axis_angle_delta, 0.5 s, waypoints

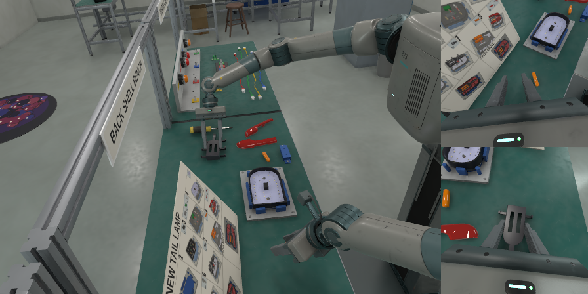R 725 -311 883, 4 56 -83, 100 -8 -1, 55. L 549 288 973, 36 -47 -81, -79 -61 0, 40. Base. Camera 671 804 1705, 2 -80 -60, -99 5 -10

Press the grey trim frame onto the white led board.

right position: -5.1 8.5 5.7; rotation: 0.02 -1.00 -0.05 0.9; gripper: 4.5
left position: -0.1 0.1 0.0; rotation: 0.41 0.21 0.89 0.4
base: 0.0 0.0 0.0
